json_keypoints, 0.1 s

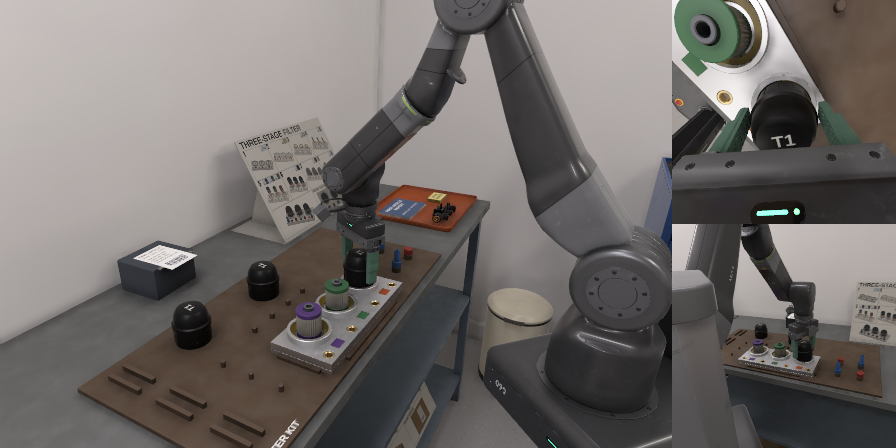R 299 -400 71, 0 0 -100, 24 -97 0, 77. Base. Camera 615 435 543, -28 -88 -38, -95 30 0
{"arm": {"points": [299.5, -400.2, 190.8, 287.4, -352.9, 70.8, 311.2, -447.4, 70.7]}, "base": [0.0, 0.0, 0.000]}

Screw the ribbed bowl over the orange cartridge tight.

{"arm": {"points": [299.0, -400.1, 191.1, 267.9, -362.3, 71.1, 329.6, -437.7, 71.0]}, "base": [0.1, 0.0, 0.000]}
